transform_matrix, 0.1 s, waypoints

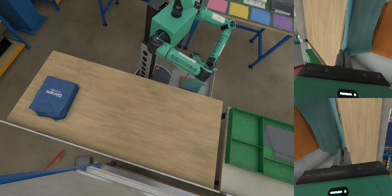R 380 -52 869, 30 -68 -67, 26 -61 74, 7. L 524 10 867, 30 -68 -67, -27 62 -74, 4. Base. Camera 467 -921 2123, -18 33 -93, 77 64 8
right matrix: 0.917 0.261 0.302 0.380 0.399 -0.614 -0.681 -0.052 0.008 0.745 -0.667 0.869; gripper: 0.007
left matrix: -0.915 -0.267 0.301 0.524 -0.402 0.617 -0.676 0.010 -0.006 -0.740 -0.672 0.867; gripper: 0.004
base: 0.000 0.000 0.000

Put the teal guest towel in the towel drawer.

right matrix: 0.916 0.261 0.303 0.379 0.400 -0.617 -0.678 -0.048 0.010 0.743 -0.669 0.856; gripper: 0.006
left matrix: -0.915 -0.269 0.302 0.525 -0.404 0.617 -0.675 0.010 -0.005 -0.740 -0.673 0.853; gripper: 0.000
base: 0.000 0.000 -0.001
